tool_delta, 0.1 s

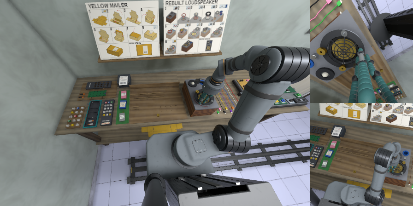R 336 625 403, 0 100 -1, 23 -1 -97, 22. Base. Camera 1614, 0 85 53, 100 0 0

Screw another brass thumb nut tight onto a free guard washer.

R500500500500500501510 B500500500
